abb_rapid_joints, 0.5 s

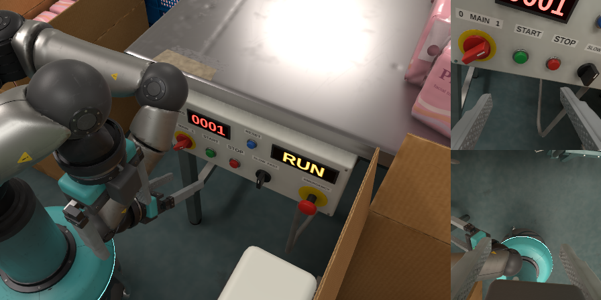R joints 121 13 -96 78 119 -98 66, 400 15 932, 0 0 -100, 0 -100 0, 80. L joints 88 17 -135 114 70 -115 28, 316 248 657, 19 89 -42, 93 -2 37, 80. Torso joints 21. Camera 643 -141 1415, -30 53 -79, 87 48 0
T_ROB_R: MoveAbsJ [121.1,12.9,-95.5,78.3,119.4,-97.7,65.9], vmax, fine, tool0;
T_ROB_R: g_MoveTo 80.0;
T_ROB_L: MoveAbsJ [88.4,16.9,-134.9,113.6,70.5,-115.1,27.8], vmax, fine, tool0;
T_ROB_L: g_MoveTo 79.5;
Set_torso [20.8];

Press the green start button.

Stop;
